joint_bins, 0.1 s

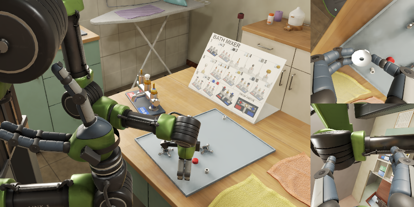R joints 2 -44 135 0 95 0, 76 -221 1404, -72 3 69, -69 2 -72, 126, tips 0 -75 146, 12 74 147, -12 74 147. L joints -29 -4 96 -40 -98 -82, 410 117 896, 0 0 -100, 30 95 0, 33, tips 0 26 129, 12 -25 131, -12 -24 131. Torso joints 783. Base. Camera 220 -660 1666, 10 84 -53, 99 -11 0

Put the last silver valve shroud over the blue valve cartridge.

128 128 128 128 128 128 255 128 128 128 128 128 128 128 128 128 136 123 140 127 128 117 38 128 128 128 128 128 128 128 129 128 128 128 128 128
